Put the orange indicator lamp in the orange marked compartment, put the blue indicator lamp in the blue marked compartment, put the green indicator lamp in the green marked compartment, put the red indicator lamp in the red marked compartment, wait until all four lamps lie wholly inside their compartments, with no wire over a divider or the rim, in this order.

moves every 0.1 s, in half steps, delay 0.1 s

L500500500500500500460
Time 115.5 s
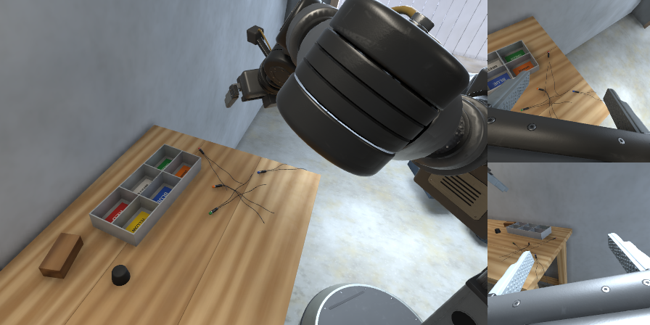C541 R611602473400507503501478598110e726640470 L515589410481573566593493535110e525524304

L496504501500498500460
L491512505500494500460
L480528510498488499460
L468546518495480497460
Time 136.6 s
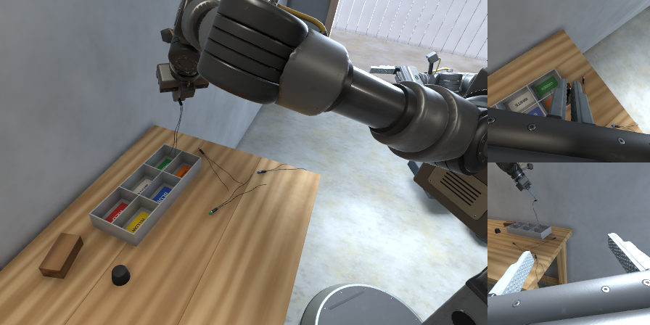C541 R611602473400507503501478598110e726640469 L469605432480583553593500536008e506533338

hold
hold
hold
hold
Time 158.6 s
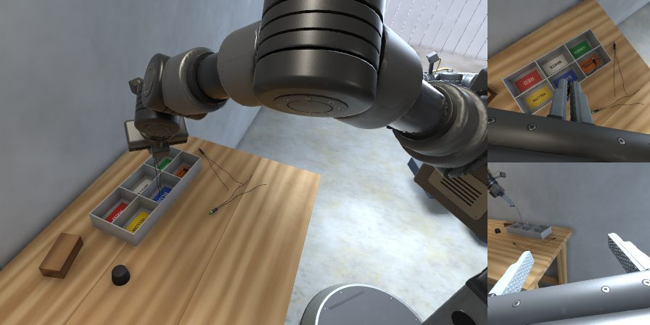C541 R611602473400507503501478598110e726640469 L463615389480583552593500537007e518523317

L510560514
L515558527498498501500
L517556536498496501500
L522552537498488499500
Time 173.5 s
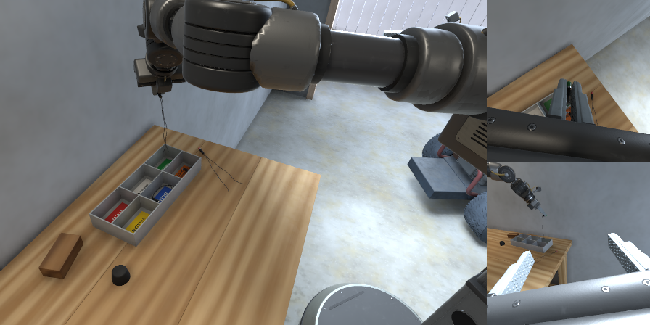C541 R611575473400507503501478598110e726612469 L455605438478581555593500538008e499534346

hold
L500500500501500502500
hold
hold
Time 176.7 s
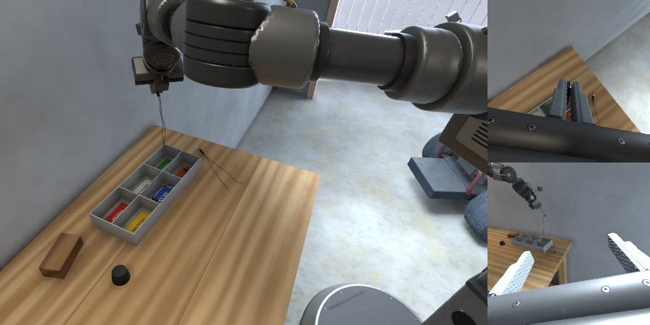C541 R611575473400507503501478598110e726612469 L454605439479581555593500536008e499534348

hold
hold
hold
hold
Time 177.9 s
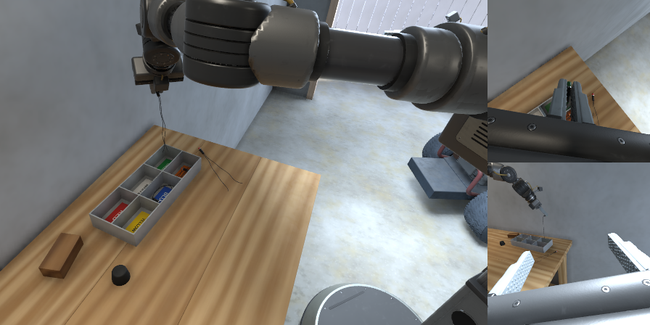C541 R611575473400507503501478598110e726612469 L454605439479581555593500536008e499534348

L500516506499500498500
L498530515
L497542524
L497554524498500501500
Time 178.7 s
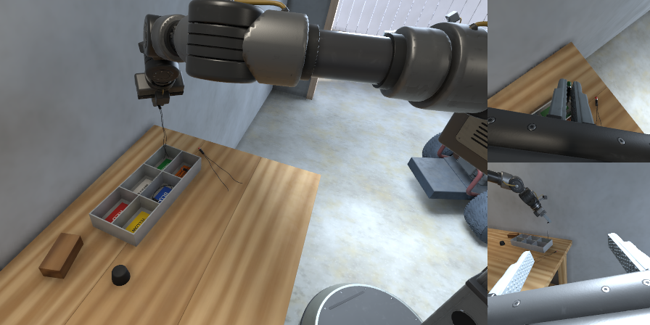C541 R611575473400507503501478598110e726612469 L453619444480582553593500536008e498539357

L481554460498496499500
L477552459498490499500
L473550460498482499500
L474544468498472501500
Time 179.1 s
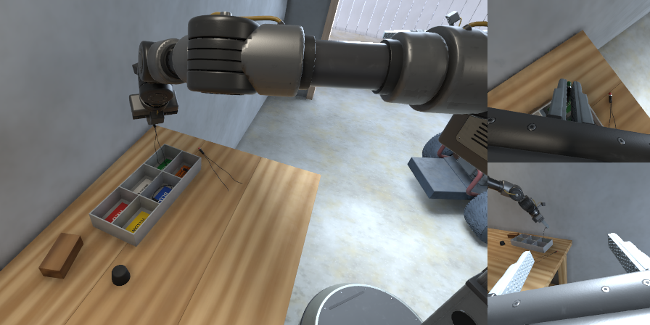C541 R611575473400507503501478598110e726612469 L449631437479583552592499538008e499544357

L479540473498464501500e500514506
L490536480498460501500
L503532489499460498500
L518528499499460498500
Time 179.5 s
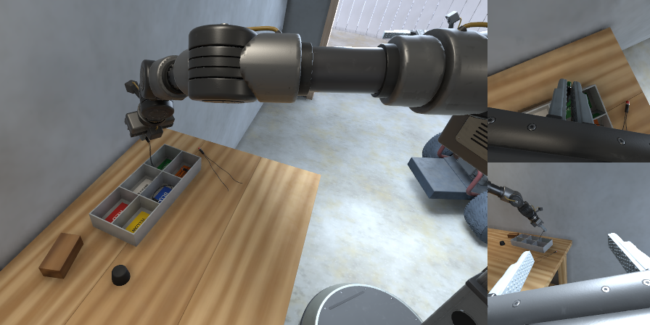C541 R611575473400507503501478598110e726612470 L445639432468584545582500558008e499548358

L529526506499460498500
L536526510498458501500
L536524508498460501500
L532520509498464501500
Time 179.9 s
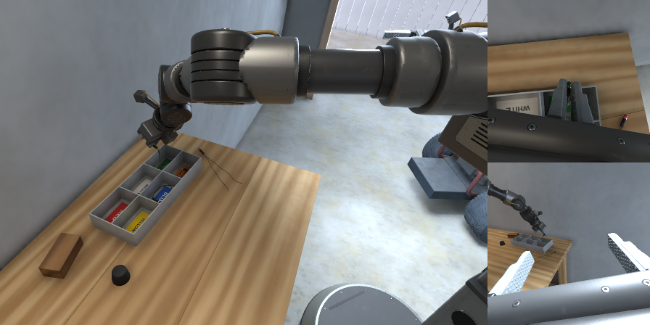C541 R611575473400507503501478598110e726612470 L450645432458584534562499578008e499550361

L527520506499468498500
L521514506499476498500
L513510502499484498500
L506504500
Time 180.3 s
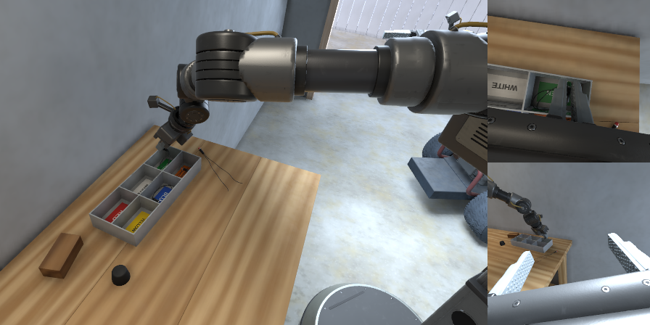C541 R611575473400507503501478598110e726612470 L455649434453585524544499590008e500553367

hold
hold
hold
L501506502
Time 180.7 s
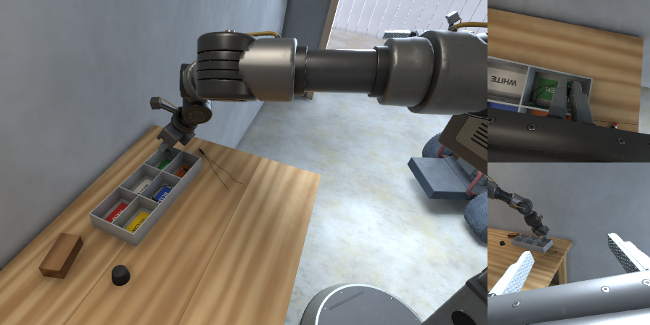C541 R611575473400507503501478598110e726612470 L456649434452585522541499591008e500553368

L501514502
L501530502
L501542502499500502500
L501550502
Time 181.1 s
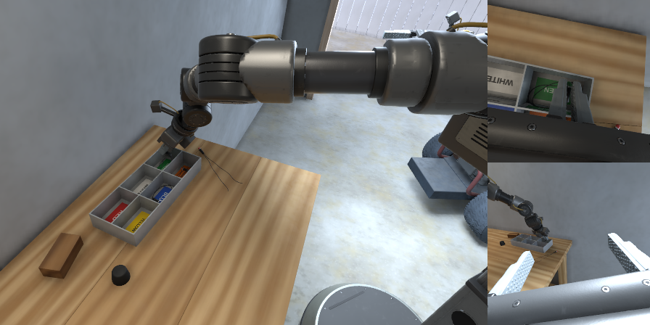C541 R611575473400507503501478598110e726612470 L456653434452585522541500591008e501555370

L501548504
L501538502e508518520
L502524501500500500508
L500508500
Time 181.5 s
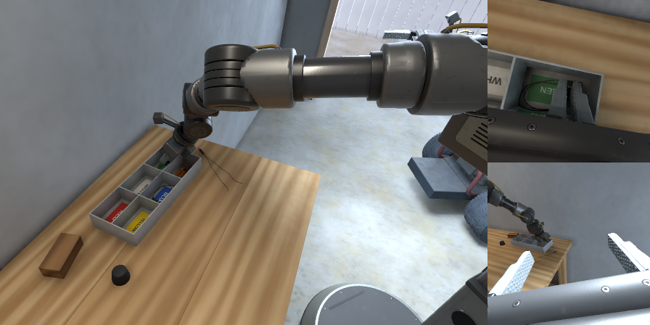C541 R611575473400507503501478598110e726612470 L456662435451585521541500591008e503560374

hold
hold
hold
hold
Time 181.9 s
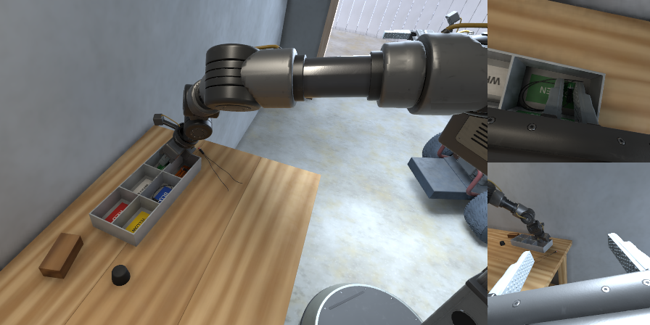C541 R611575473400507503501478598110e726612470 L456662435451585521541500591016e503561375

hold
hold
hold
hold
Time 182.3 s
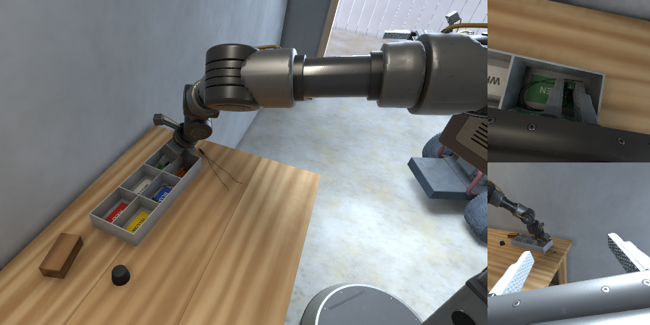C541 R611575473400507503501478598110e726612470 L456662435451585521541500591016e503561375

hold
hold
L502490499
L504476499
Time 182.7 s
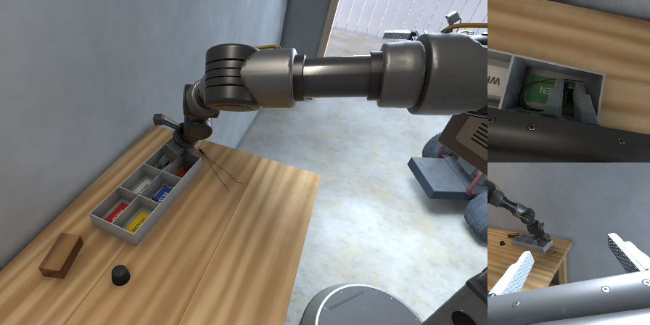C541 R611575473400507503501478598110e726612470 L456662435451585521541500591016e503561375

L510454499501504502500
L516436499501508502500
L536432508502514501500
L556440518503518503522
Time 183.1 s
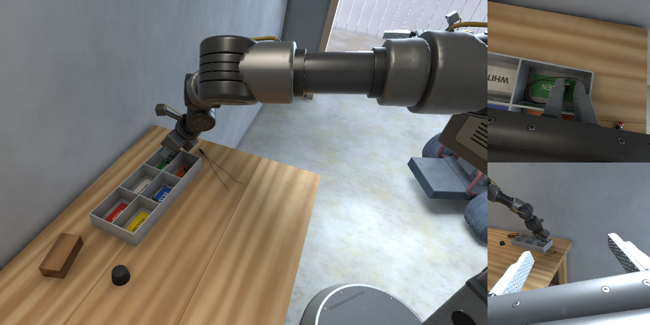C541 R611575473400507503501478598110e726612470 L459653435451584524544501590016e501556371

L583464531504522505500
L598486541504526505500
L604500546504526505500
L592504541503522503500e505506524
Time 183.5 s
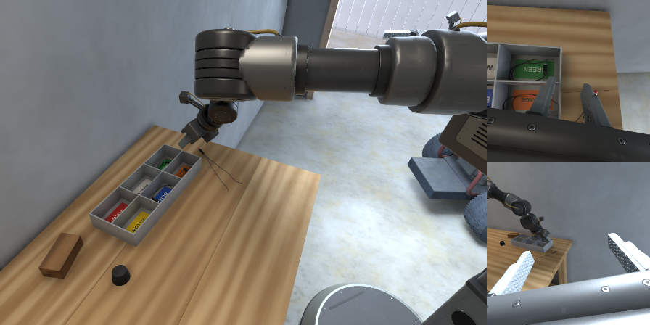C541 R611575473400507503501478598110e726612470 L475646441453582533558500582038e500552366

L570504531503516503500e503500522
L543502518502510501500
L521502508
L507500504500502500500
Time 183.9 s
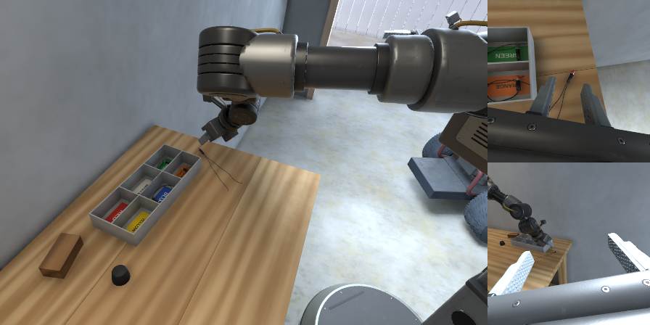C541 R611575473400507503501478598110e726612469 L488647446455580539565500576038e500552370

hold
hold
hold
L497506503500500500486
L492514507
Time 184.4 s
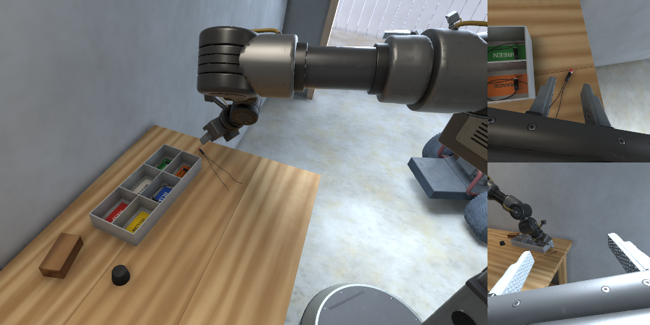C541 R611575473400507503501478598110e726612469 L488647447455580539566500575038e501552370

L484530515
L480544523
L477554528
L477554526500502500500
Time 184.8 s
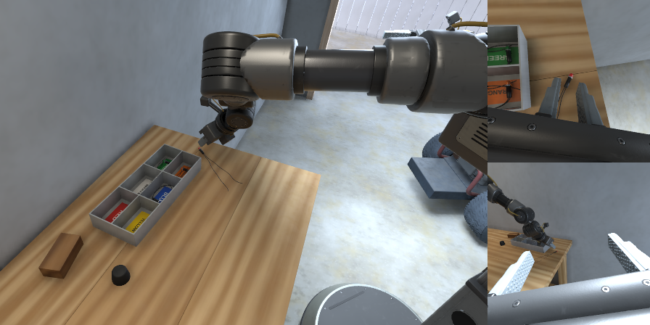C541 R611575473400507503501478598110e726612469 L485654450455580539566500575024e502555374

L479548521
L487538512
L494524506
L496514501
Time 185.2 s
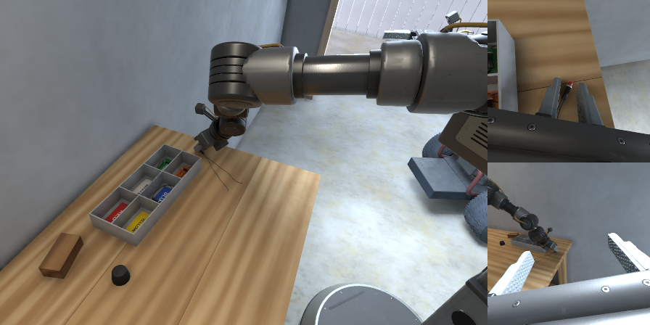C541 R611575473400507503501478598110e726612470 L481663454456580539566500575024e505562380

hold
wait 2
L500498500500500500482
hold
hold
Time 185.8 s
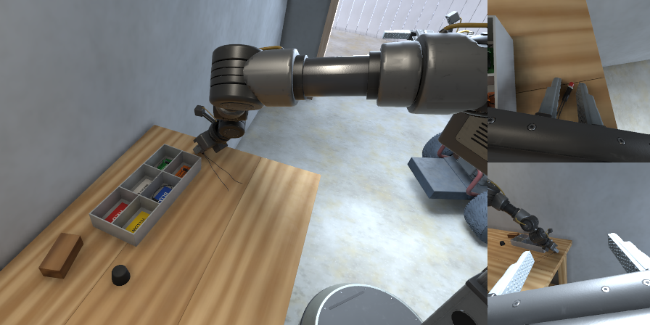C541 R611575473400507503501478598110e726612469 L481664454455580540566500575024e505563380

hold
hold
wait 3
L500492500500498500500
L499482496500496500500
